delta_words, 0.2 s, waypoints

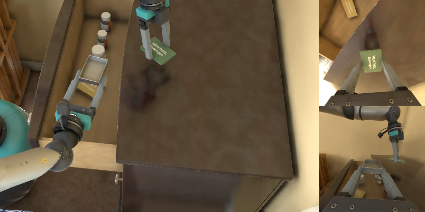R -101 836 630, 24 0 97, 97 1 -24, 52. L 68 832 740, 18 97 -19, 70 1 72, 57. Camera 1112, 7 83 55, 100 -9 0

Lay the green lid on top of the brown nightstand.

R right 0 tipaway 0 close 9 L right 13 down 32 away 6 ccw 1 close 10
